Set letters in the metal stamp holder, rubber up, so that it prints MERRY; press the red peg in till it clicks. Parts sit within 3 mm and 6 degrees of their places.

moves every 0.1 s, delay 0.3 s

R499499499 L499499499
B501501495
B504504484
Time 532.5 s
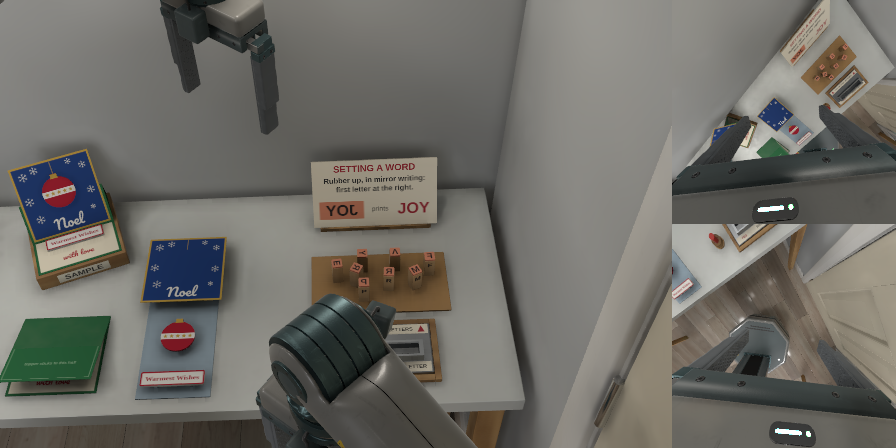C550 R495700327500600500579500438128e544653261 L461677449500600500578500438128e378618430

B508507468
B512510453
B514513442
B516514435
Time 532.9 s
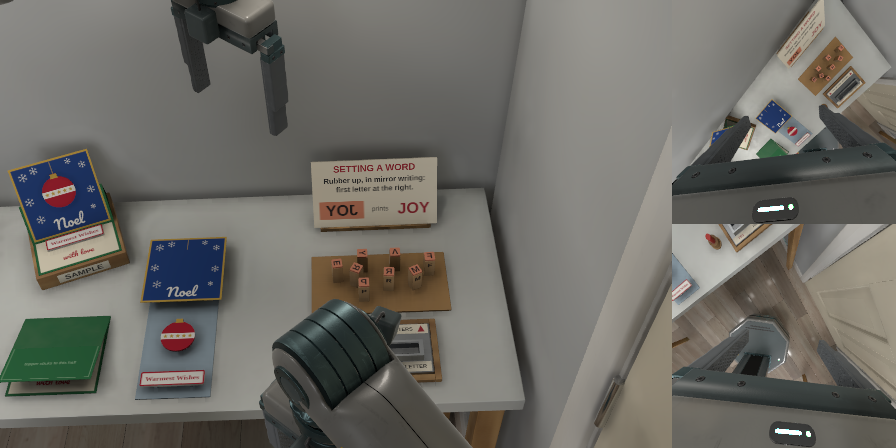C550 R496700325500600500576500435128e544653259 L467676448500600500576500435128e381618431

B517515432
B517515433
B516513437
B513511446
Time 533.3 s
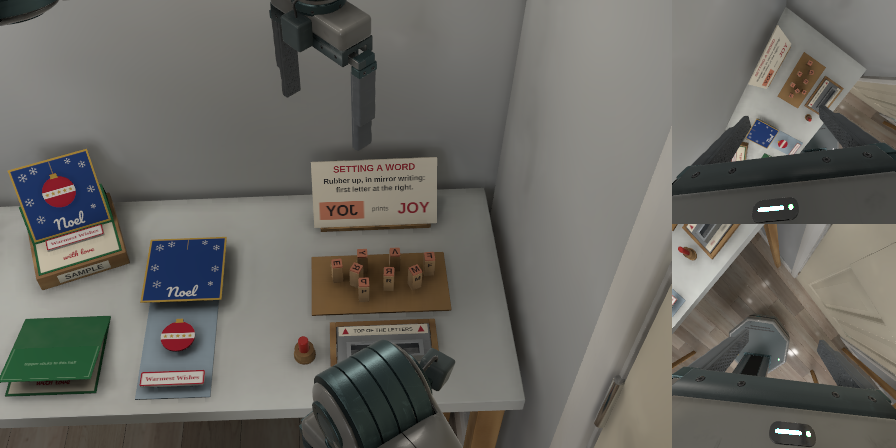C550 R504700316500600500563500423128e539653243 L497677441500600500563500423128e408618439

B510509458
B506506473
B503502489
hold
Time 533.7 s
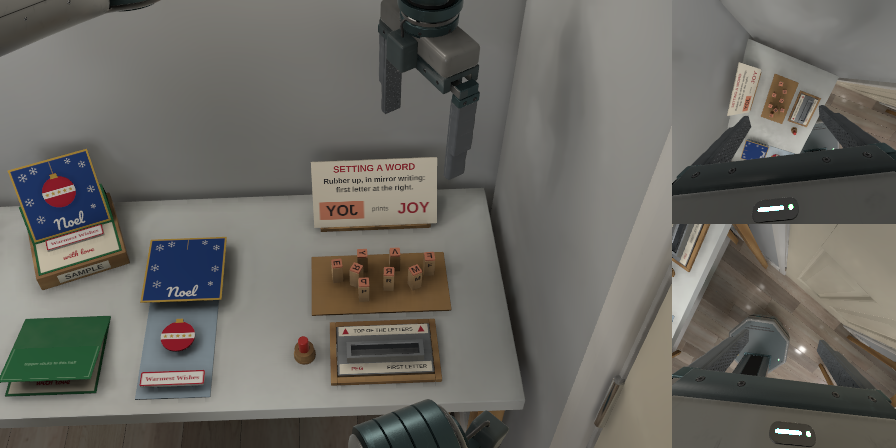C550 R510700304500600500549500413128e530653226 L525677429500600500548500412128e439618444

hold
hold
hold
L499501500500500500460
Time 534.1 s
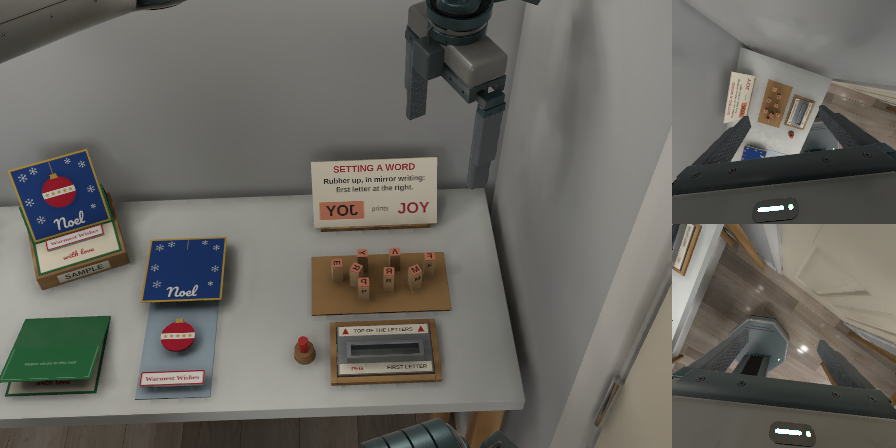C550 R510700302500600500546500411128e527653222 L530677427500600500546500411128e447618444

L498504501500500500460
L496513501500500500460
L494524502500501500460
L493539503500501500460
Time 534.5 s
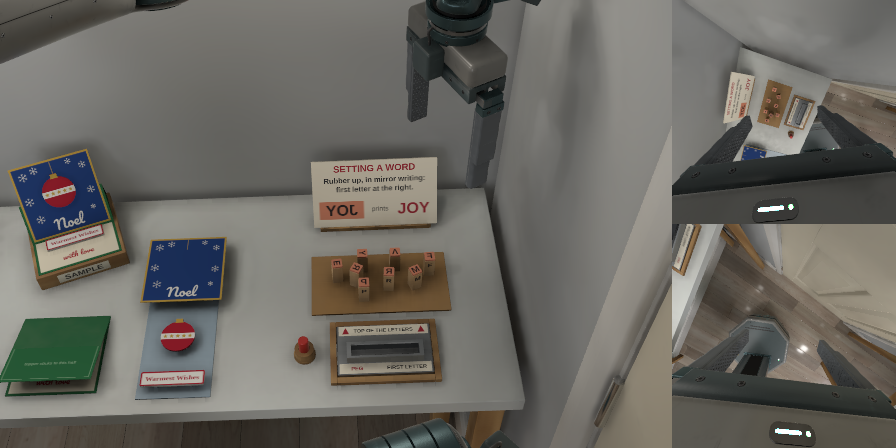C550 R510700302500600500546500411128e527653222 L530677427500600500545500411107e447618444

L493552504500501499473
L493563504
L492572504
L492579504500501500500e496535487
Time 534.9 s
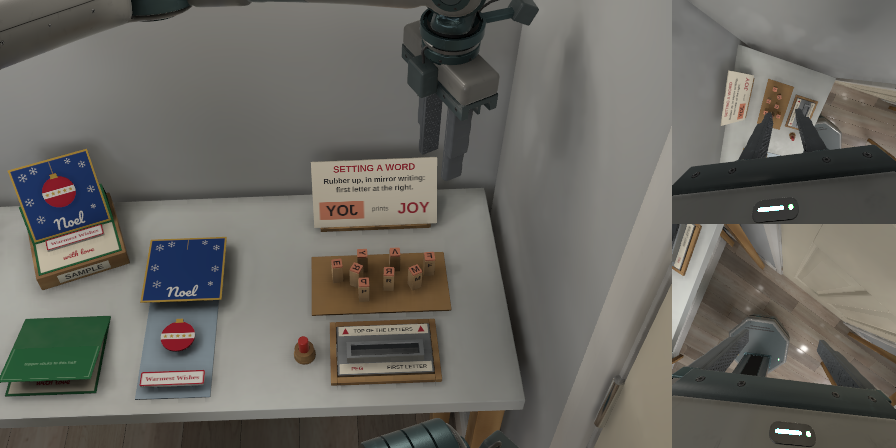C550 R510700302500600500546500411128e527653222 L528686428499600500545500411029e445621444

L492584504e499535484
L492583503
L493578503
L494561502501501499500
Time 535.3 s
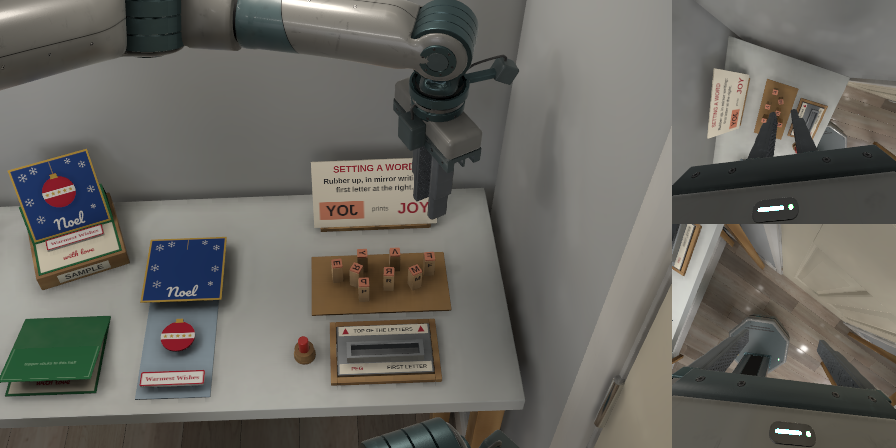C550 R510700302500600500546500411128e527653222 L526709429500600499544500410026e442632441

L496544501
L497528501
L498520500
L499512500
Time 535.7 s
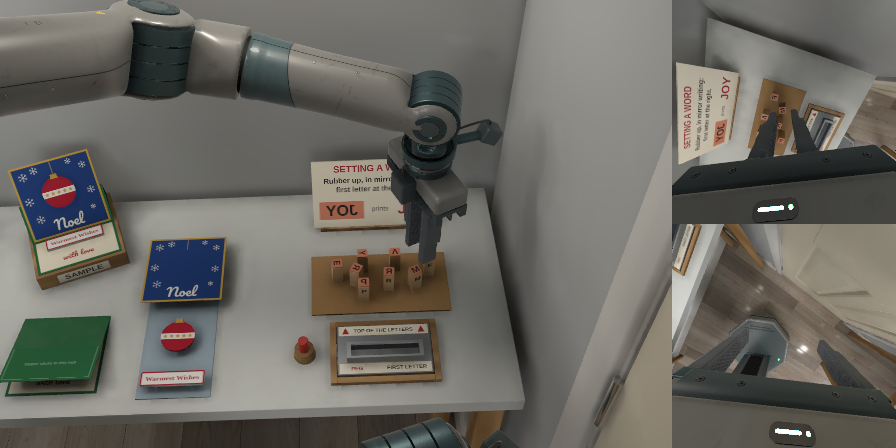C550 R510700302500600500546500411128e527653222 L525733430499600500544500410026e442643436

L499508500
hold
hold
hold
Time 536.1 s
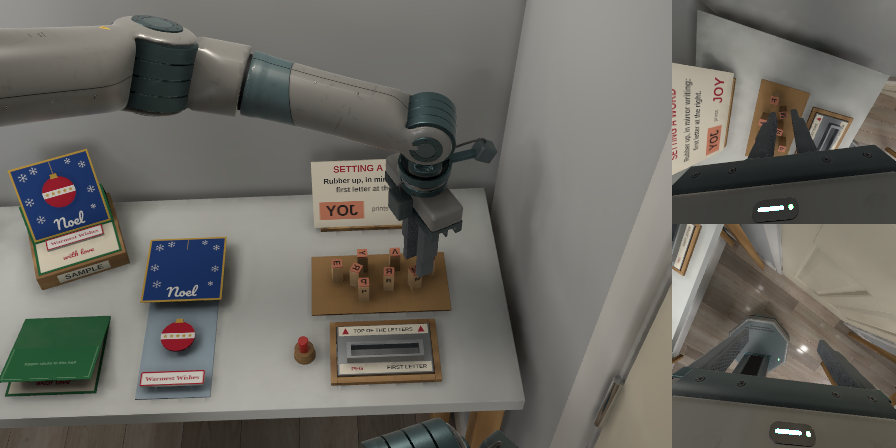C550 R510700302500600500546500411128e527653222 L524740430500600500543500410026e443646433

hold
hold
hold
L498498499
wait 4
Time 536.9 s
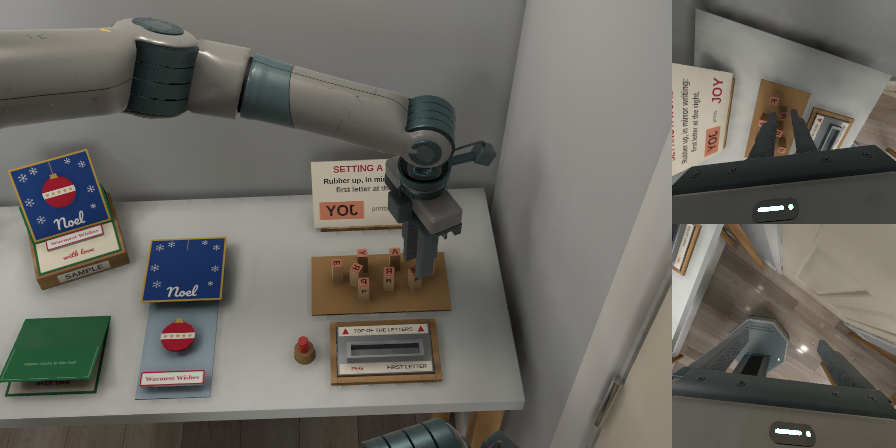C550 R510700302500600500546500411128e527653222 L524740430500600500543500410026e443647433

L498510500500501500500
L497521500500502500500
L497521499
L499513499500501500484
hold
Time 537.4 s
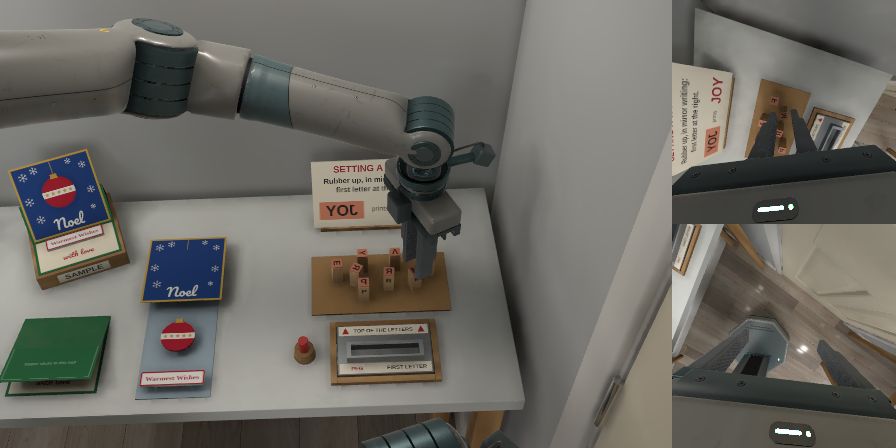C550 R510700302500600500546500411128e527653222 L524742430500600500543500410026e442647433

hold
hold
L499500500500500500494
L499490500
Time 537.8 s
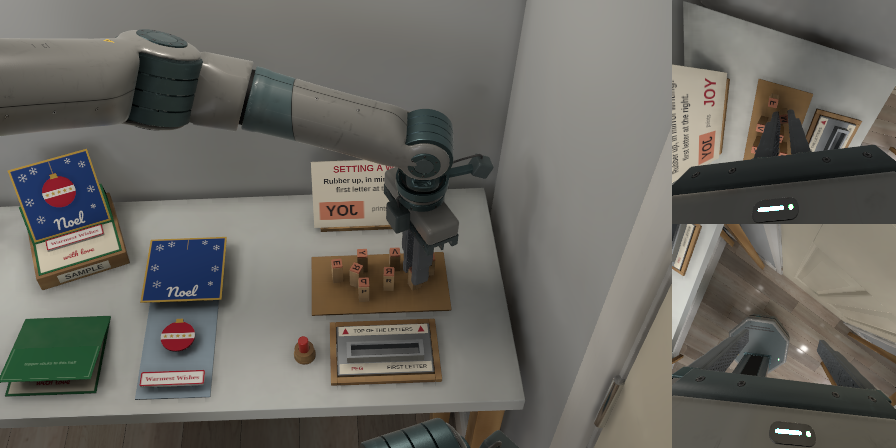C550 R510700302500600500546500411128e527653222 L524746430500600500541500409015e443649430

L499479500
L499468500500502499500e497484514
L498463498500505500500
L497468490500510500500
L496477479500515500500
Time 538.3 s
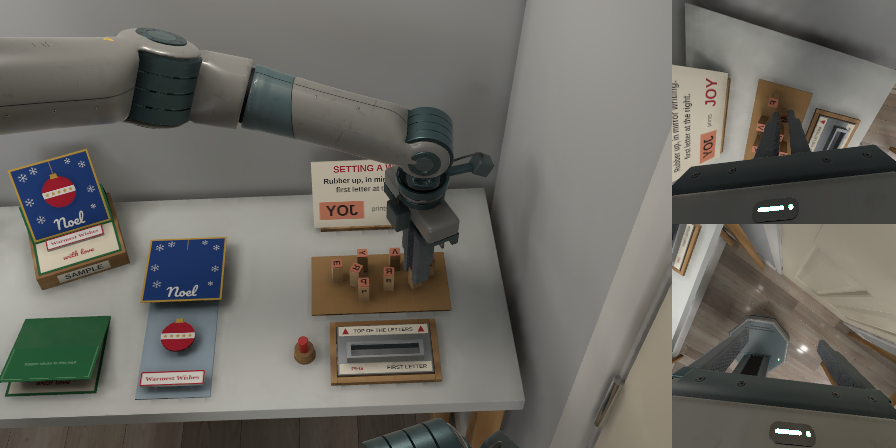C550 R510700302500600500546500411128e527653222 L524744430500600500541500409015e443649431

L495487462500518500500
L493493448500520500500
L492497437500520500500
L491499435499519500500
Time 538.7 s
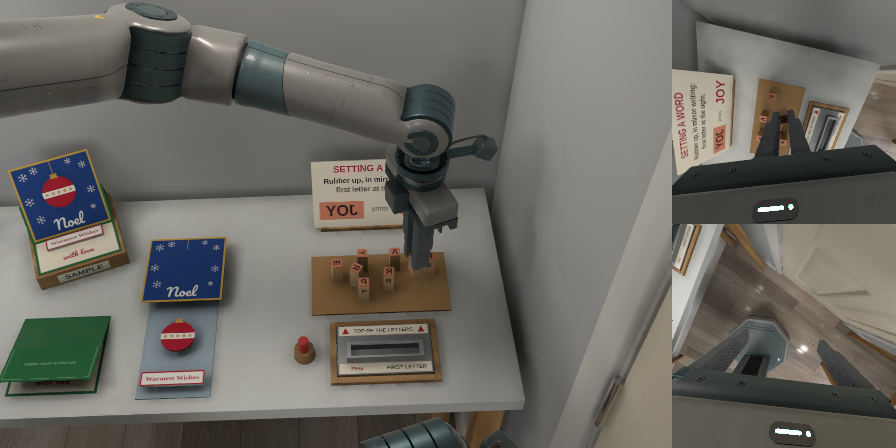C550 R510700302500600500546500411128e527653222 L523734428500600500533500406015e441644436

L492505443499515501500
L494511456499511501500
L496515473500507500500
L497515486500504500500
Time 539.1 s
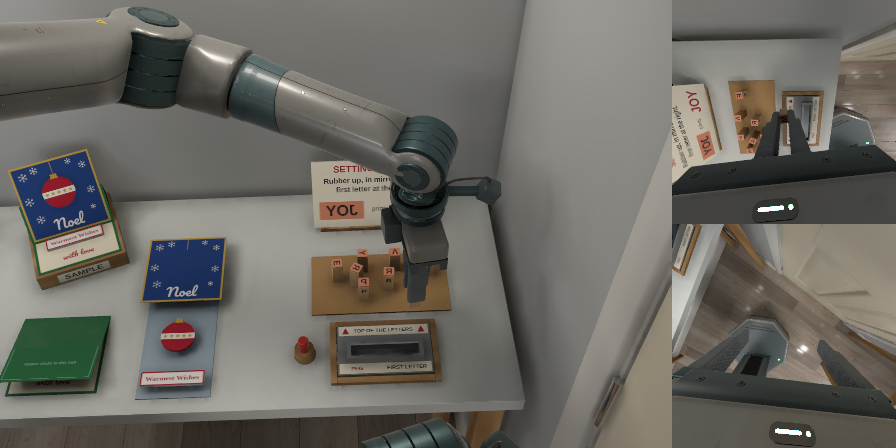C550 R510700302500600500546500411128e527653222 L521733410501600501512500401015e441646435

L499513495
L499509498
L499506500
hold
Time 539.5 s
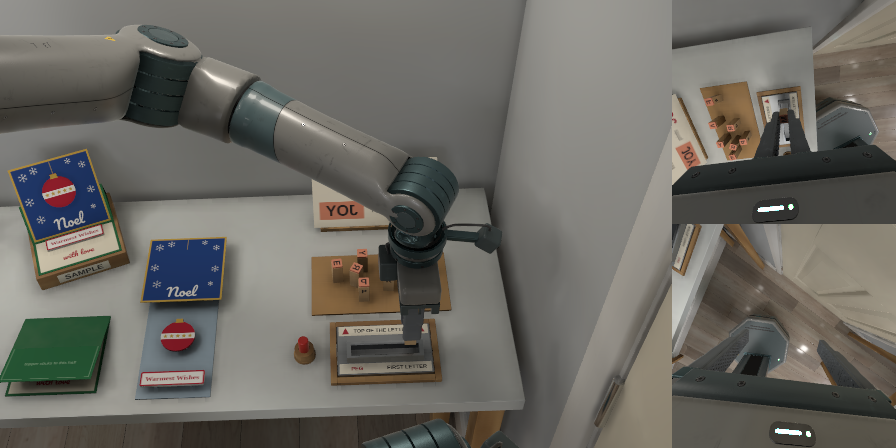C550 R510700302500600500546500411128e527653222 L520737399500600500502500400015e443649431

hold
hold
hold
L499500500
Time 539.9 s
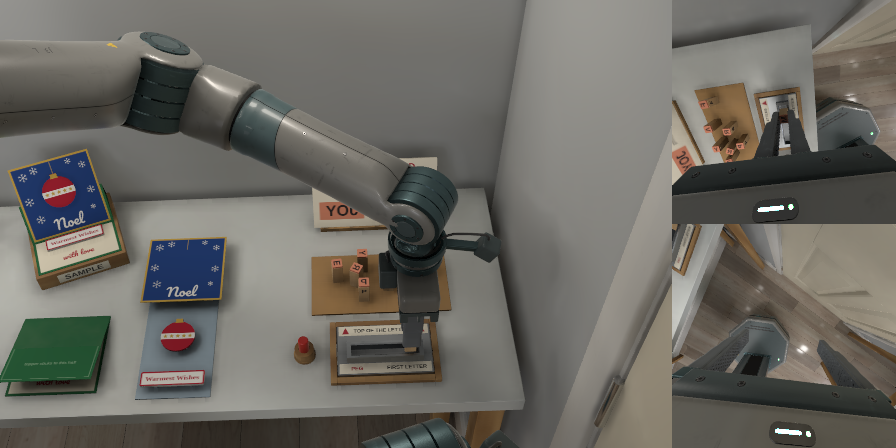C550 R510700302500600500546500411128e527653222 L520740399500600500501500400015e443650430

L500502500
L501504500
L501505500
L502506500
L502506500
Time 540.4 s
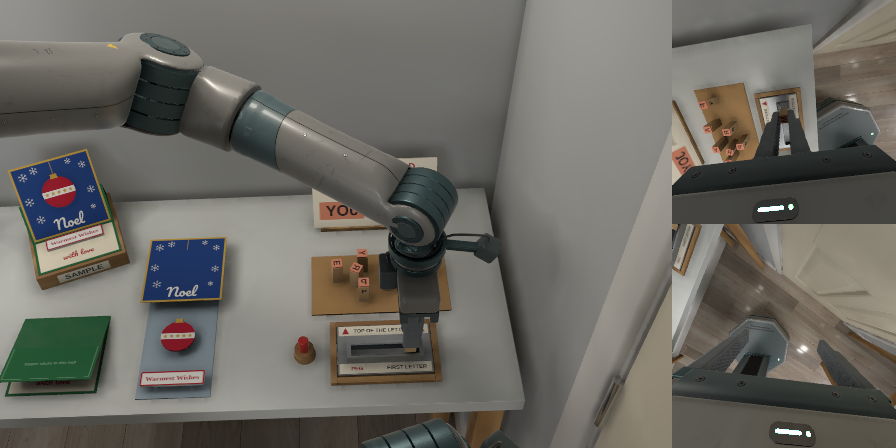C550 R510700302500600500546500411128e527653222 L520740399500600500501500400015e443650430

L503506500
L502505500
L501505500
L500504500
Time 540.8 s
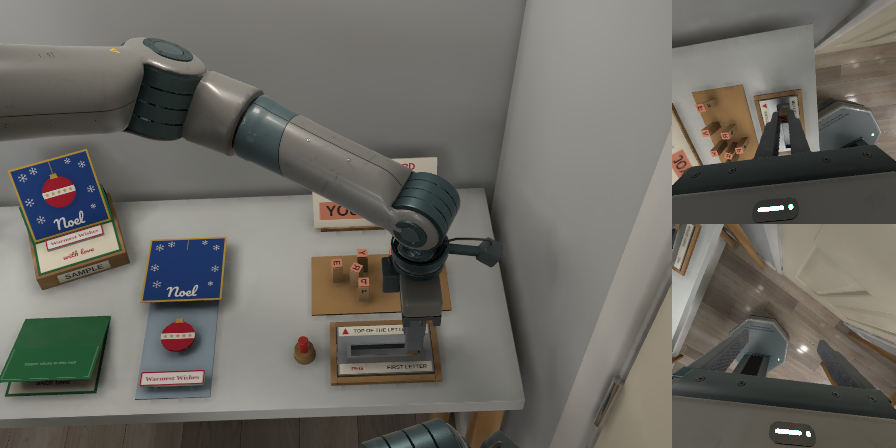C550 R510700302500600500546500411128e527653222 L521742399500600500501500400015e444651429

Le504498498
hold
L500501500
hold
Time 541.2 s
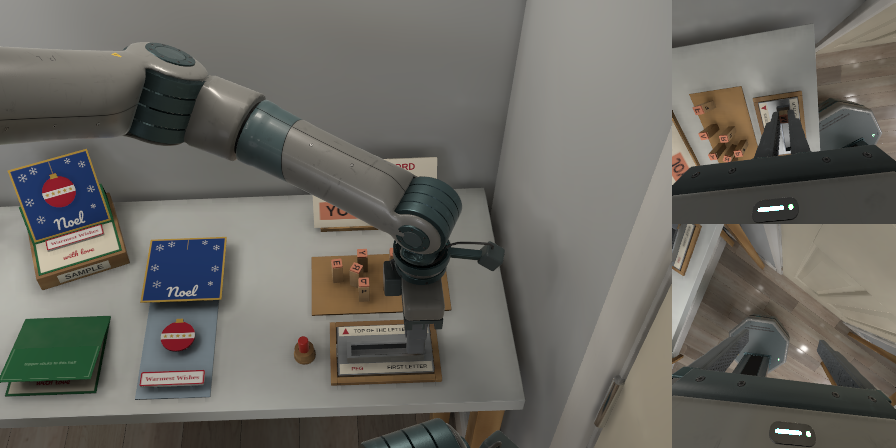C550 R510700302500600500546500411128e527653222 L521744399500600500501500400015e444652427

hold
L499499500
hold
hold
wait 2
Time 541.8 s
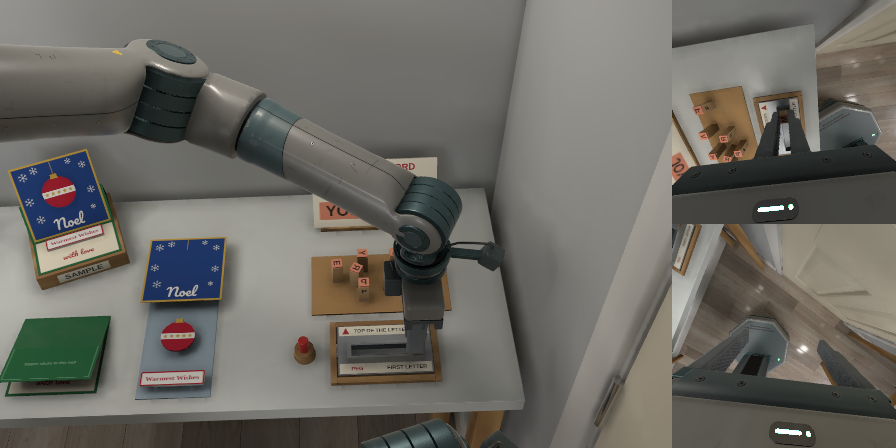C550 R510700302500600500546500411128e527653222 L521744399500600500501500400015e445651427

hold
hold
hold
L499499500500500500511
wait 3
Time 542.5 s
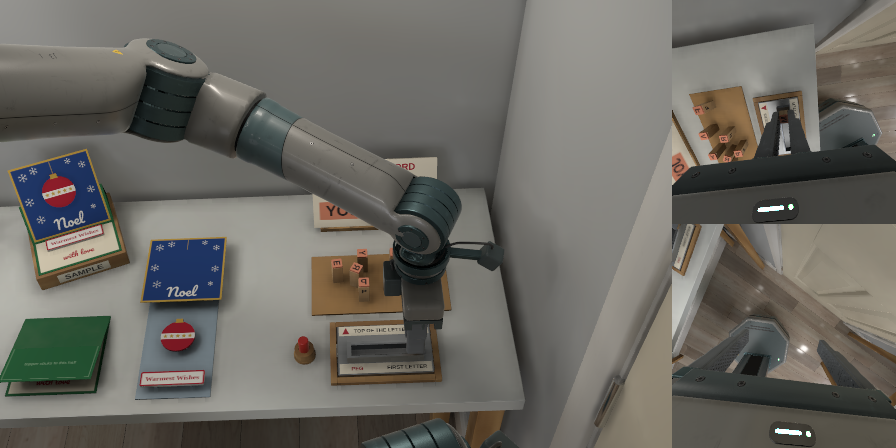C550 R510700302500600500546500411128e527653222 L521744399500600500501500400015e445651428

hold
L499491499
L500481499
L497477504500499499500
L490480512
L479485525500498500500
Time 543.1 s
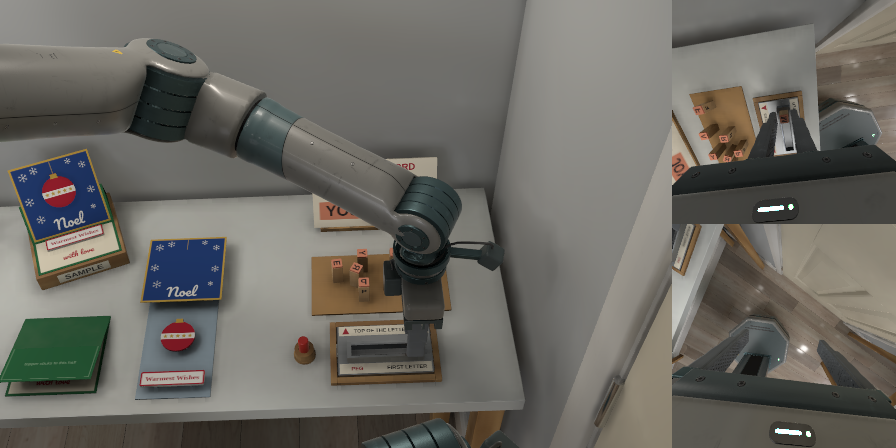C550 R510700302500600500546500411128e527653222 L521744399500600500501500400026e445651428

L468489539500496500500
L459493550500495500500
L454497556500495500500e454488532
L452501557500495500500
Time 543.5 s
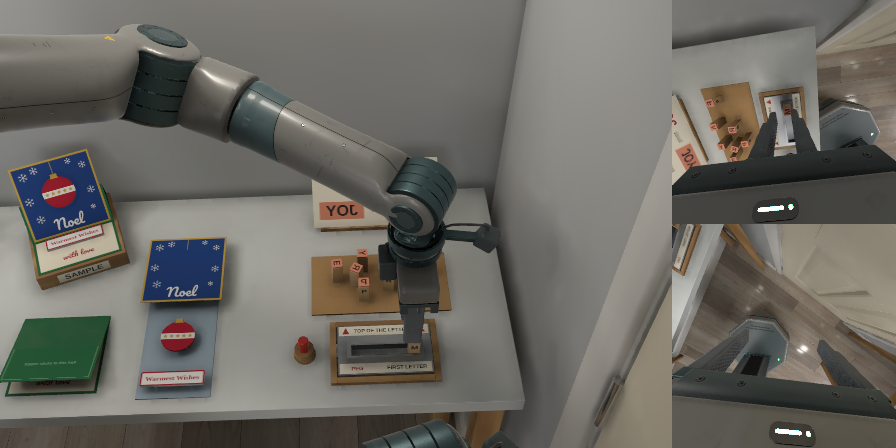C550 R510700302500600500546500411128e527653222 L519737402500600500502500400026e441648432

L452505556500495500500
L459508548500495501500
L469511538
L480511523500498500500
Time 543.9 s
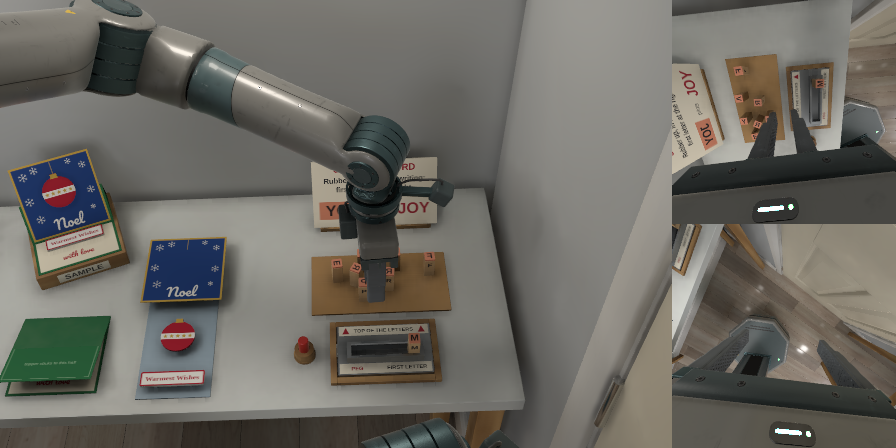C550 R510700302500600500546500411128e527653222 L506736419501600500508500400026e427645443

L489509512500499500500
L495505504
L498502501
hold
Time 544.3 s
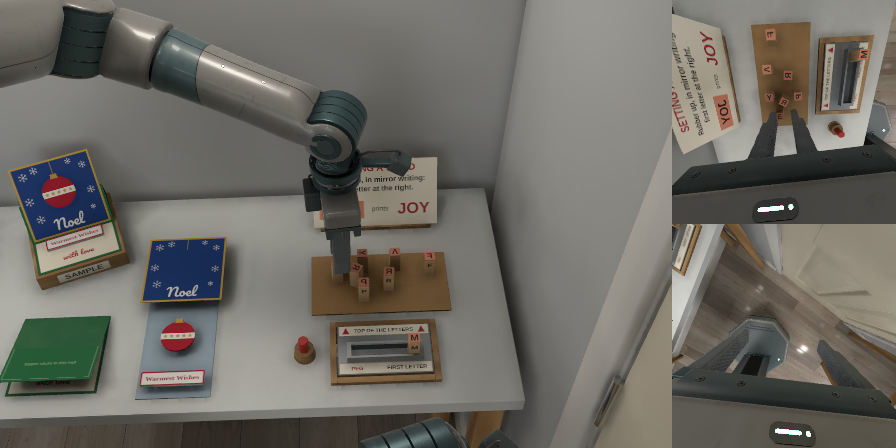C550 R510700302500600500546500411128e527653222 L495739433500600500512500401026e416643448

hold
L499510500
L499519500
L499519500500501500500
